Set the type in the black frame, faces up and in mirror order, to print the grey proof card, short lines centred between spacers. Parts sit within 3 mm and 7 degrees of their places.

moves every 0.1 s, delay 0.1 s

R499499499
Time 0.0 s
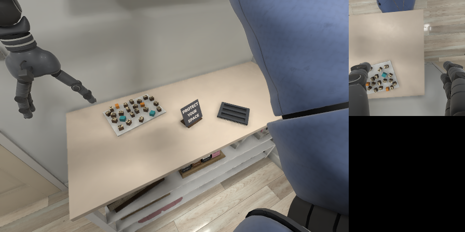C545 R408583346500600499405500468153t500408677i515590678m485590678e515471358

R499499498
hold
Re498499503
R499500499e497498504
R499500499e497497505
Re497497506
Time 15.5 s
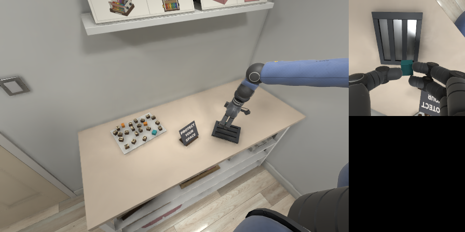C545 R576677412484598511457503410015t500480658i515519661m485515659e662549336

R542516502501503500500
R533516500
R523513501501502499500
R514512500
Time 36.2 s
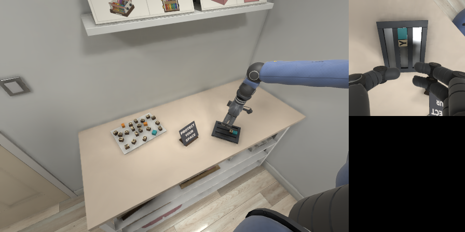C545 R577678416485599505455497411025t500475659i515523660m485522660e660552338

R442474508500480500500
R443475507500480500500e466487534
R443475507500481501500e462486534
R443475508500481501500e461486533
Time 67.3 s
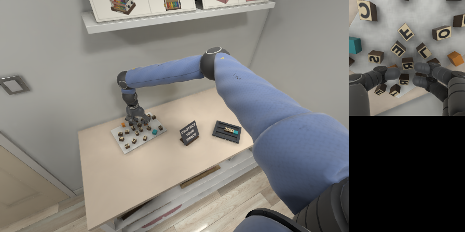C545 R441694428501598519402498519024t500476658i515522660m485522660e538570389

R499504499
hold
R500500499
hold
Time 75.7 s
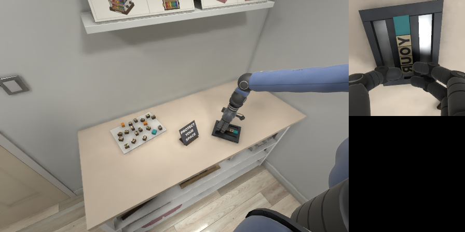C545 R576696420488599505446498416020t500477659i515521661m485518659e653558346

Ri500500499m500503501
hold
R500496499
R500493499
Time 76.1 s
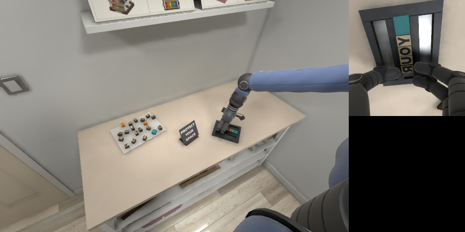C545 R576696420488599505446498416024t500476659i515523660m485522660e653558346

R499489498
R498483498
R494468498500502500500e502489499
R488455498500504500500e502484498
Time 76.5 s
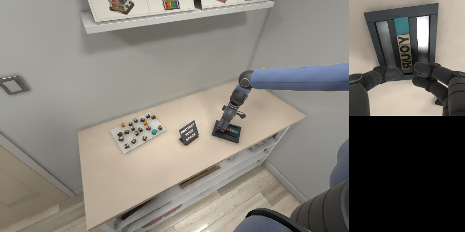C545 R576691419488599506445498416024t500476659i515523660m485522660e655557345

R476455498500508500500
R466464497500512500500
R456467497500516500500
R451468496500518501500
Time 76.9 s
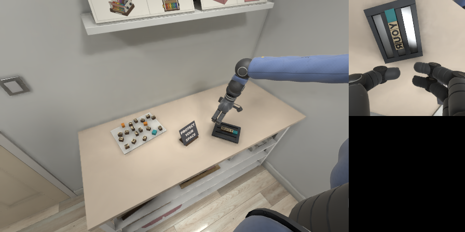C545 R565675419488599508434498425024t500476659i515523660m485522660e654552346

R448469496500519501500e476490523
R448472495500519501500e472489525
R447478496500519500500e468491528
R447486496500519500500e465495529
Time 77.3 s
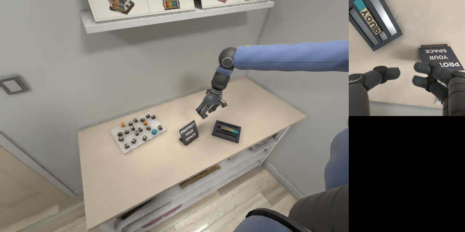C545 R544661418490599512416498446024t500476659i515523660m485522660e644547355

R447493496501520501500e461496529
R448498495501520501500
R448497495501519501500
R447498495501519500500
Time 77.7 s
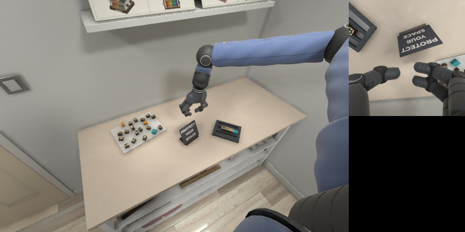C545 R522659416493599515404498472024t500476659i515523660m485522660e628544368

R448503496501519500500
R447508496501519500500e448504525
R447514495501519501500e441499524
R447519495501520501500e437496522
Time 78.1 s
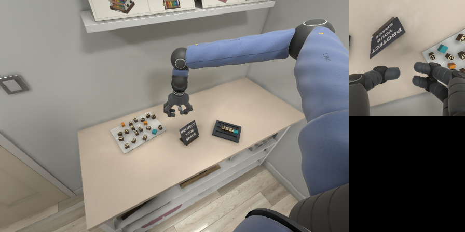C545 R500662415498598517400498500024t500476659i515523660m485522660e606546379

R448524495501520500500e438507519
R449527496501519500500e441519515
R455527496501516500500e445520512
R462527497501514500500e448507508
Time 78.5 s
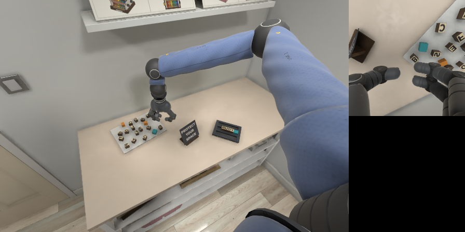C545 R479672414503598518404498529024t500476659i515523660m485522660e579546388

R471525497501510501500e459504505
R481528497501507500500
R491526498501504500500
R495523499
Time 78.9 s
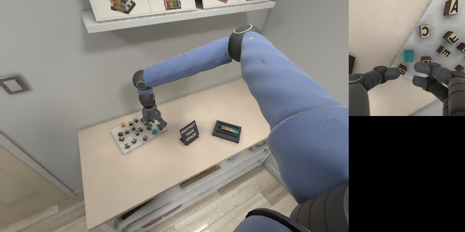C545 R469685413506598518409498542024t500476659i515523660m485522660e561552390

R498515499
R499504499
hold
hold
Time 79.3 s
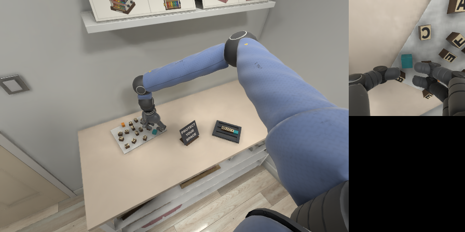C545 R468691413506598518409498542024t500476659i515523660m485522660e558557390

hold
hold
R500499498
hold
hold
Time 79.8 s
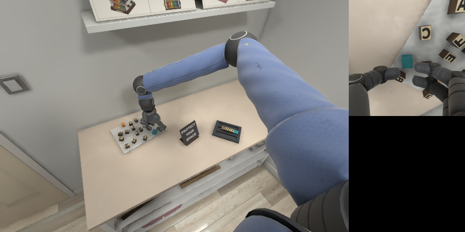C545 R468691413506598518409498542024t500476659i515523660m485522660e559557390

hold
R499502499
R499506498500501500500
R499508498
R499508499e498505500
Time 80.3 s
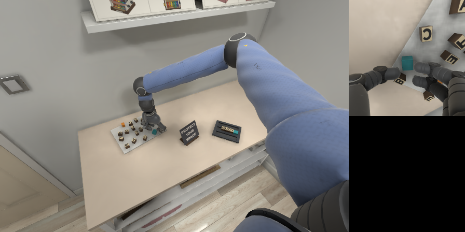C545 R468693413506598518410498543024t500476659i515523660m485522660e558558390

R500505500
R500503499
hold
R500500499
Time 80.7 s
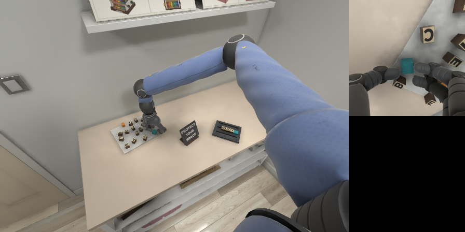C545 R468696413506598518410498543024t500476659i515523660m485522660e558560390

hold
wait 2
Rt500506500i500495500m500495500
hold
Rt500505500i500495500m500495500
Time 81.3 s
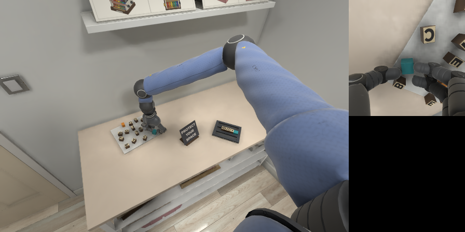C545 R468696413506598518410498543019t500479659i515520660m485520660e558560390

Rt500499500i500499500m500500499
Rt500501498i500498498m500500499
Rt500502497i500497498m500499499
R499498499t500503498
R499496498i500496499m500498500
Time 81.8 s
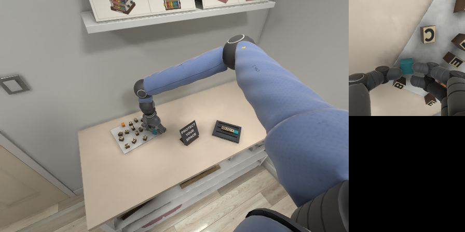C545 R468696413506598518410498543017t500479658i515520660m485518659e558560390

R500492498t500503499
R500488499
R499484499t500503499m500499500
R499481499
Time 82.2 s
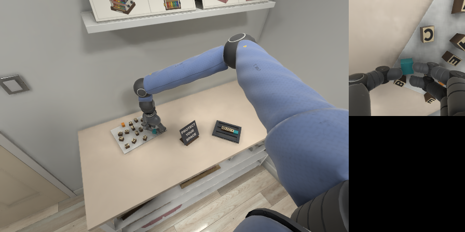C545 R468694413506598518410498543016t500480658i515520661m485516659e558558390

R502472499500499500500e507484500
R507459499500496500500e515475499
R517455500500493500500t500504499i500495498m500499500e527470497
R529464501499489499500
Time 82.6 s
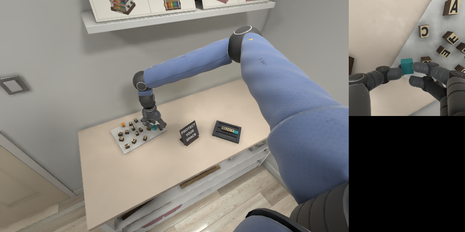C545 R469682413505598519409497540015t500480658i515520661m485515659e562551390

R540471502498484499500
R548472504498480499500
R553473504499478499500e561483485
R554475503499478499500e559484482
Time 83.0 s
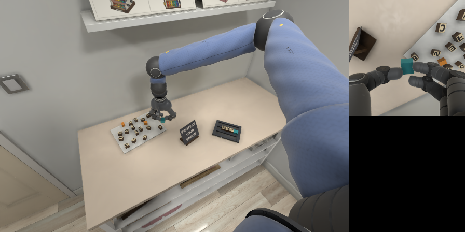C545 R485668415502598518402498519014t500480659i515520661m485514659e582540387

R553480503499478498500i500494497e560487479
R554487503499478498500e557494477
R553491504499478498500e554497476
R554495504499478498500e553500474
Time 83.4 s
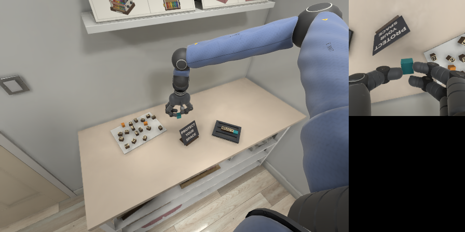C545 R508661416497598517401500487014t500480659i515520661m485514659e607535378

R554498504499478499500e549503473
R554498504500478499500e548504471
R554500503500478498500e545506471
R553503503500478498500e541506471
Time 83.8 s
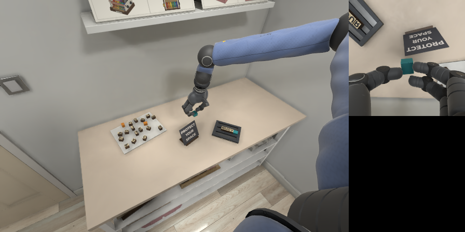C545 R531660419494599515411501455014t500480659i515520661m485514659e628535366

R553510504500478498500e536509473
R553518504500478498500e532513475
R550525503500479498500e527514478
R544531503501482498500e522516482
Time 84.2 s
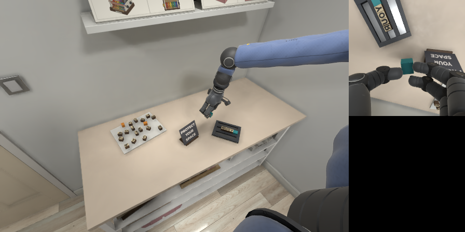C545 R553665421491599512430502429014t500480659i515520661m485514659e644539354

R534534502501486499500e515521488
R524535501501490499500e508524494
R514535500501494499500e504521498
R507533499501497500500
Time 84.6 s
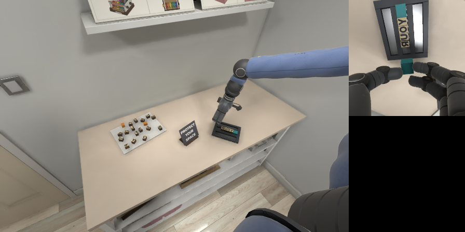C545 R568679422490599510447503415014t500480659i515520661m485514659e650546349

R502524499501499500500
R500511498
R500500499500500500500
hold
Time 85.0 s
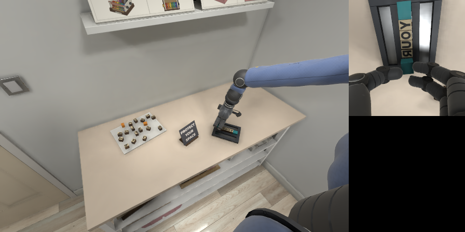C545 R570691422490599510449504414014t500480659i515520661m485514659e650551350

hold
R499502499500502501500
R499505499499503501500
R500507499499502501500
